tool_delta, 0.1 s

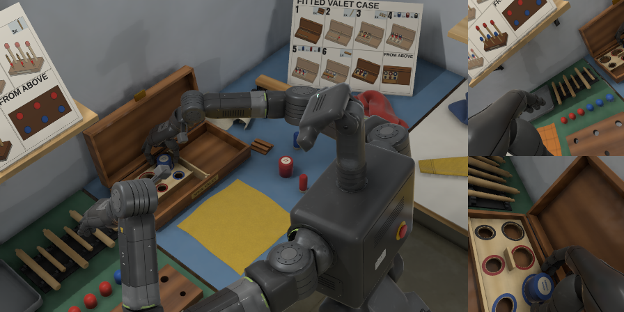R -278 1435 1496, 0 100 1, -100 0 8, 54, tips 15 12 125, 24 81 126, 6 81 125, -10 40 65, -21 39 59. L -305 1139 955, 0 100 0, 81 0 -58, 96, tips 15 12 123, 21 -106 124, 4 -106 125, -13 -107 122, -28 -104 102. Base. Camera 1496, -3 69 72, 100 5 0

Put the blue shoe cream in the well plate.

R500500496500500500501t500500500i500500500m500502500r500501501l500500500 L500500500500500500500 B500500500
